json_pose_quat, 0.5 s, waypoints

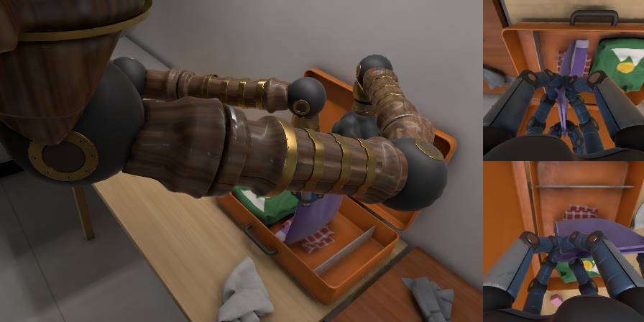R 762 -401 221, -10 -7 -99, -43 90 -2, 8, tips 0 -13 177, 10 -3 173, -4 14 176, -14 -1 176. L 603 -345 221, 13 -14 -98, -42 89 -19, 3, tips 0 10 175, 15 0 177, 6 -13 176, -12 0 175. Base. Camera -97 -526 850, 70 37 -61, 52 -85 8
{"right": {"position": [0.762, -0.401, 0.221], "rotation": [0.057, 0.221, -0.973, 0.022], "gripper": 0.008, "thumb": [0.000, -0.013, 0.177], "index": [0.010, -0.003, 0.173], "middle": [-0.004, 0.014, 0.176], "ring": [-0.014, -0.001, 0.176]}, "left": {"position": [0.603, -0.345, 0.221], "rotation": [0.047, -0.221, 0.970, -0.085], "gripper": 0.003, "thumb": [0.000, 0.010, 0.175], "index": [0.015, 0.000, 0.177], "middle": [0.006, -0.013, 0.176], "ring": [-0.012, 0.000, 0.175]}, "base": [0.000, 0.000, 0.000]}

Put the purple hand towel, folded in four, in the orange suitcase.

{"right": {"position": [0.743, -0.461, 0.157], "rotation": [0.086, 0.221, -0.969, 0.068], "gripper": 0.000, "thumb": [0.000, 0.005, 0.164], "index": [-0.009, 0.000, 0.159], "middle": [0.000, -0.014, 0.157], "ring": [0.014, 0.000, 0.157]}, "left": {"position": [0.581, -0.404, 0.155], "rotation": [0.019, -0.218, 0.966, -0.134], "gripper": 0.000, "thumb": [0.000, -0.003, 0.166], "index": [-0.013, 0.000, 0.158], "middle": [0.000, 0.013, 0.158], "ring": [0.013, 0.000, 0.158]}}
